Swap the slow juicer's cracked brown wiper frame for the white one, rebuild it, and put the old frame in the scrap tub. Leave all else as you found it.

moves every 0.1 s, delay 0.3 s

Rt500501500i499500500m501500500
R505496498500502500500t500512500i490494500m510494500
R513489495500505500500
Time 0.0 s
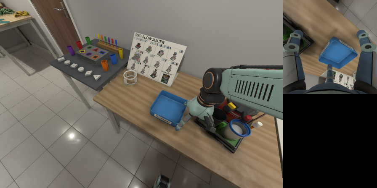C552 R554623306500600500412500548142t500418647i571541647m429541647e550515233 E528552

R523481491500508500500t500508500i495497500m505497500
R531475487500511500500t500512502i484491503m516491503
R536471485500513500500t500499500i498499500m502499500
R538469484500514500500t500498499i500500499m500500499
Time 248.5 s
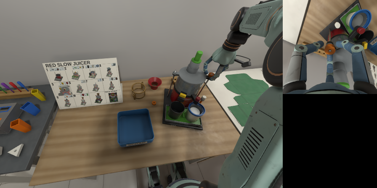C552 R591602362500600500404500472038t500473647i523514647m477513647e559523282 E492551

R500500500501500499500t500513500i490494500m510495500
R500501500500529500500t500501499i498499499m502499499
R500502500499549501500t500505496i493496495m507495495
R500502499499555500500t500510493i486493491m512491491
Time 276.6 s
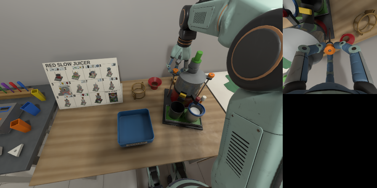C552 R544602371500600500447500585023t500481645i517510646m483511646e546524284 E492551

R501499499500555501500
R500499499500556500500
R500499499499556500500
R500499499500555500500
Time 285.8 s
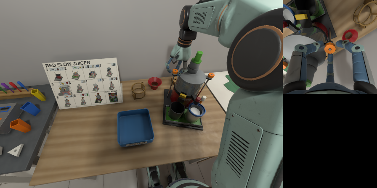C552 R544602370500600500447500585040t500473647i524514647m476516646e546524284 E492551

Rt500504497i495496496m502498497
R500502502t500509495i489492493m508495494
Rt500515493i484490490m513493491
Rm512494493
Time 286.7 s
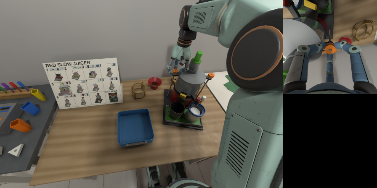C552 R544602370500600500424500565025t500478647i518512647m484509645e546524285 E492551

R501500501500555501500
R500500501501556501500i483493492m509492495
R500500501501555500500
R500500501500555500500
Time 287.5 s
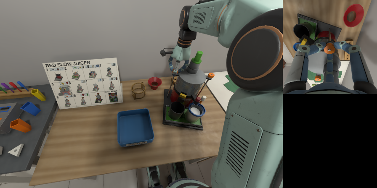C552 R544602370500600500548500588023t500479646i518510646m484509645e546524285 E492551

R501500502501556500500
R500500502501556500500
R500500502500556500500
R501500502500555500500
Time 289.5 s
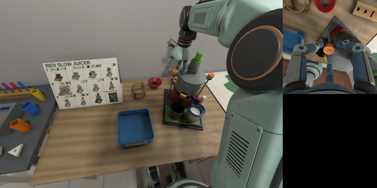C552 R544602371500600500600500507040t500473646i525515646m476514647e546524285 E492551

R502501502500478500500
R501500502500506500500t500511500i490494500
R501500503501534500500t500501498i498499498m509507499
R502501503501538500500t500505496i492496494m515500496
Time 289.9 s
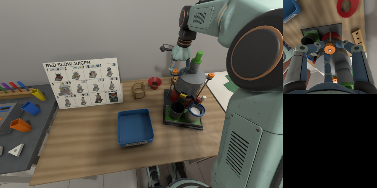C552 R544602370500600500572500569033t500478646i520512647m473504646e546524285 E492551

R502501502500521500500t500510494i486495492m520492492
R501500501500506500500t500512494i487495493m517490492
Rt500513494i486494494m513493494
hold
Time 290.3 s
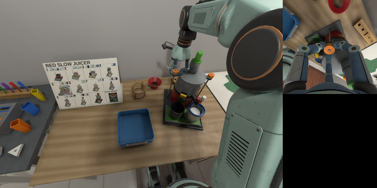C552 R544602370500600500592500538027t500479646i517509645m477508646e546524285 E492551

R501499502500507500500m511495495
R501499501500518500500m511494495
R501499501500522500500
R500500500500492500500
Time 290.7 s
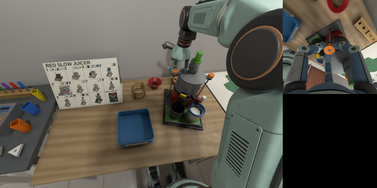C552 R544602370500600500593500536023t500480646i516509645m480504644e546524285 E492551

Ri488493494m511493495
R501500500500493500500
R501500500i490490494
hold
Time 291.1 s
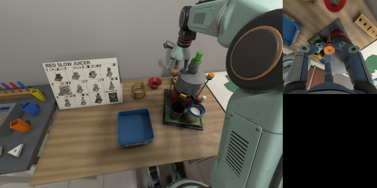C552 R544602370500600499595500532024t500480645i515511645m479503644e546525285 E492551

R501500500500506500500
R501500500500517500500
R500500500500525500500
R500500500500527500500
R500500500500527500500t500509496i495494497m506498498
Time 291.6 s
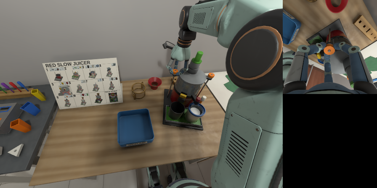C552 R544602370500600499595500530023t500480646i515510645m479502645e546525285 E492551

R500500500500527500500
R500500500500527500500t500510496
R500500501500527500500t501511496i492493496m507495497
R501500501500527500500t501512495i490493495m508493496
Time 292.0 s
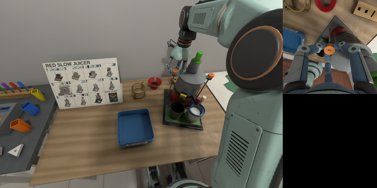C552 R544602370500600500600500492023t500480646i516510645m479503645e546524285 E492551

R501500501500528500500t501513494i488492494m509492494
R501500501500524500500t501513494
R500500500500498500500t501512494i487493493
Rt501511495i485495493m508493495
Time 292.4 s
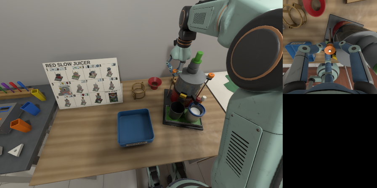C552 R544602370500600500589500454023t500481646i517509646m480504645e546524285 E492551

Rt501512494
R501500500
hold
Rt501510495i488494494m507495496
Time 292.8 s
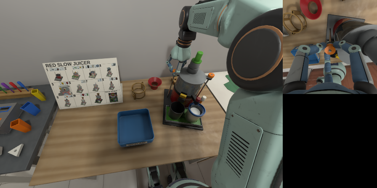C552 R544602370500600500584500446023t500481645i518508646m480502644e546524284 E492551

Rt500504498i495497498m503498499
Rt500499500i501500500m499500500
Rt500497500i502501500m498501500
Rt500496500i504502500m496502500
Ri503502500m497502500
hold
Rt500498500i502502500m500505501
Rt500498501i502502501m501507502
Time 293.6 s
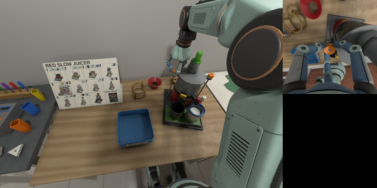C552 R544602370500600500584500446028t500478646i520509646m478502644e546524285 E492551

Rt500498501i501502501m501507502
Rt500498501m500505501
Rm500503500
Ri500501500
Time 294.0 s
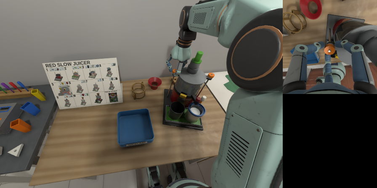C552 R544602370500600500584500446034t500475646i522512646m476507645e546524285 E492551

Rm500501500
R500491500
R500479500i501502500
R500465500i501501500
R500455500m500501500
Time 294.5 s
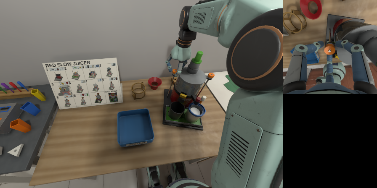C552 R544602370500600500584500446037t500473647i523513647m477512646e546524285 E492551

R500453500
R500458500
R499468501500498500500
R498481503500495500500t500496500i503501500m497502500
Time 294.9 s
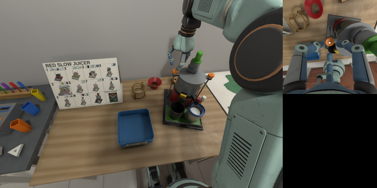C552 R544588370500600500584500446038t500473647i524514647m477513646e546523283 E492551

R495494507499488500500t500484500i513507500m486508500
R493505510499480500500t500473500i523513500m476513500
R490513513500473500500t500466500i530518500m469518500
R489518514501469500500t500473500i525514500m475514500
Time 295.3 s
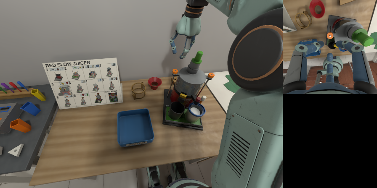C552 R544574371500600500586500449039t500472647i524514647m477514646e546524285 E492551

R488521515501468500500t500484499
R489522515500468500500
R489523514500467500500
R490523513501467500500
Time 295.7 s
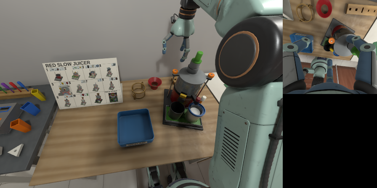C552 R540579376500600499599500484106t500438647i552530648m447530647e545528290 E492551

R490525513501468500500
R489529514500470500500
R488536516500472500500
R487543517500474500500
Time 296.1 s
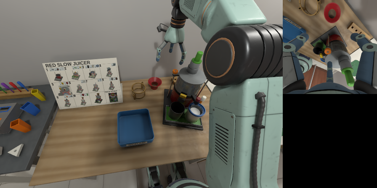C552 R535588382500600500594500533119t500432646i559533647m441533647e543533296 E492551

R488549516500475500500
R489550514501476500500
R490550513501476500500
R491550512501475500500
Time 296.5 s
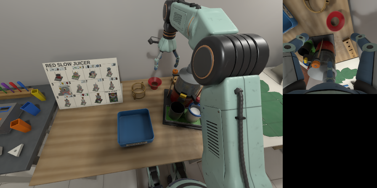C552 R530604389500600499572500570119t500432646i559533647m441534647e540540303 E492551

R492549512500476500500
R492547511500478500500
R493538508501484501500
R496527505501491501500
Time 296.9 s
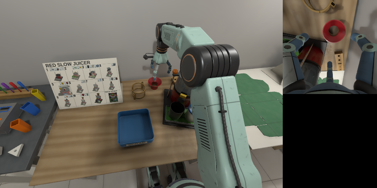C552 R525626395501600500541500591119t500432646i559533647m441534647e538549310 E492551

R499514502500496500500
R500505500
hold
hold
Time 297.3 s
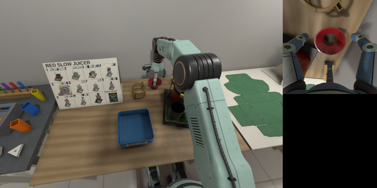C552 R523643398500600500517500598119t500432646i559533647m441533647e536558315 E492551

R500506500
R501514500
R501519500
R501521500t500508500i496498500m505498500
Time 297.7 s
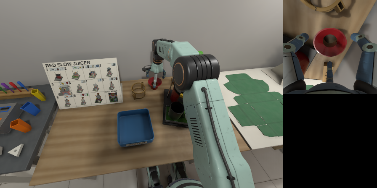C552 R523644398500600500516500599119t500432646i559533647m441533647e536558316 E492551

R500518500t500514500i491495500m510495500
R500514500i491495500m510494500
R500507500i491495500m510494500
Rt500503500i490495500m510494500
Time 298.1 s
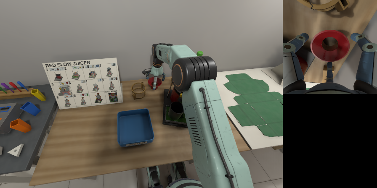C552 R523652398500600500516500599118t500433646i558533647m442533647e536561317 E492551

Rt500503500i490495500m510494500
Rt500505500i490495500m504498500
Rt500507500i496498500m504498500
Rt500498500
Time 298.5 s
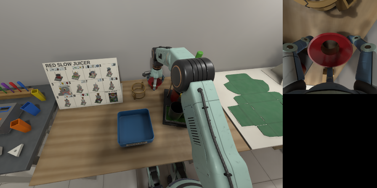C552 R523655398500600500516500599091t500446646i547527647m454526647e536563318 E492551

Rt500501500i494496499m509495499
Rt500504500i489492498m513492498
Rt500507500i490494498m511493498
Rm509495499
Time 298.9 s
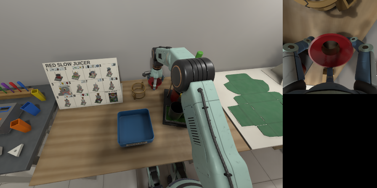C552 R523655398500600500516500599083t500447647i541525647m459524647e536563318 E492551

Rt500507500
Ri493497500m507496500
R500498500
R501488500
R502476499500499500500i492495500m508494499
R506462496500496500500
R510453494500493500500
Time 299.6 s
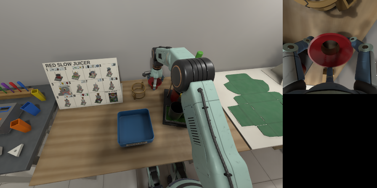C552 R523655398500600500516500599079t500448647i540522646m461522646e536563318 E492551

R512447494500492500500
R513448494500492500500
R513447494500492500500
R513447493500491500500
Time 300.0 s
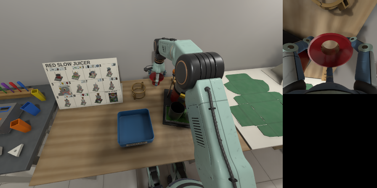C552 R526640397500600500511500599079t500448647i540522646m461521646e537555313 E492551

R514448493499491500500
R515449492499492500500
R517450492500490499500
R519451490500487499500t500505500i493494499
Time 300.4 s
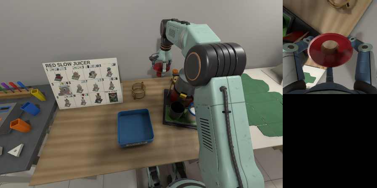C552 R531617394500600501498499600079t500448647i540522646m461521646e540545307 E492551

R522451488499485500500
R524454488499484500500
R526455487500483500500
R527456486500483500500
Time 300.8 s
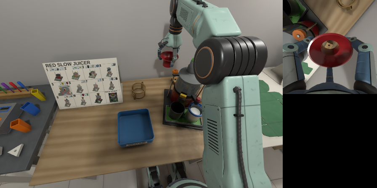C552 R539594390500600501482499598079t500448647i540522646m461521646e544540303 E492551

R525460487500484499500t500506500i493496500m507494500
R524467488499485499500
R526476487499483500500
R529485486500481500500
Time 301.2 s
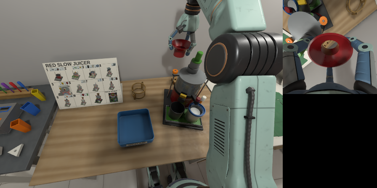C552 R550574385500600501458499591079t500447646i540521646m461521646e549538301 E492551

R528492486500481500500
R523498488500483499500
R517509492500488499500
R510518495
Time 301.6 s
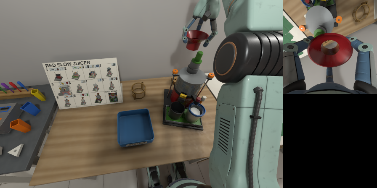C552 R561563379500600500436499577079t500447646i540522646m461521646e554537300 E492551

R504521498500498500500
R500520500i494494500m507494499
R499512500
R500504500
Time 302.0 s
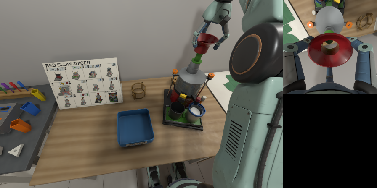C552 R569566375500600500423500564079t500447646i540522646m461521646e555531293 E492551

hold
R500500500
R500501500
R500507500
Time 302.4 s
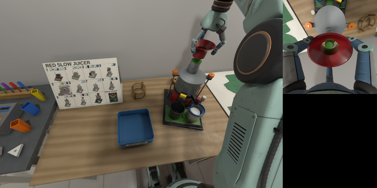C552 R569572375500600501423500563079t500447646i541521647m461520646e555529291 E492551

R500514501
R499515501
R499514500
R500513500
R500514500
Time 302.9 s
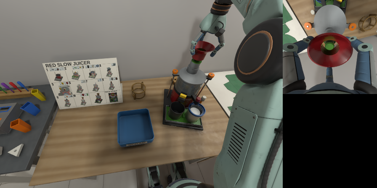C552 R569575375500600500423500563079t500447646i541521647m461520646e555529291 E492551

R500514500
R500513500
R500512501
R500511501i492496499m506494499
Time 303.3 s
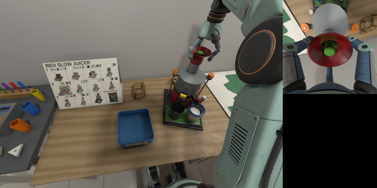C552 R569581375500600500423500563079t500447646i541521647m461520646e554528290 E492551

R500509501
R500508500
hold
hold
